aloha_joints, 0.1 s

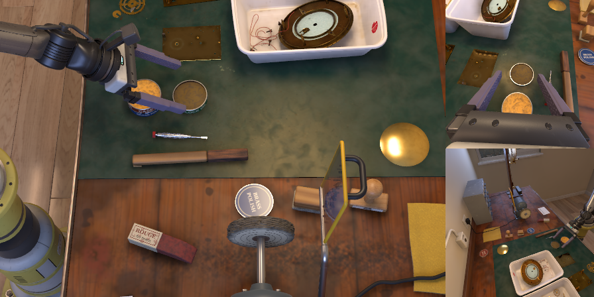R joints -33 -27 61 108 -106 19 -55, 373 158 43, 71 10 -70, 14 -99 0, 80. Camera 515 -478 1146, -5 42 -91, 100 1 -5
[-0.584, -0.474, 1.072, 1.886, -1.845, 0.328, -0.959, 0.99]

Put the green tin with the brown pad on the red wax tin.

[-0.579, -0.475, 1.085, 1.874, -1.857, 0.324, -0.953, 0.99]
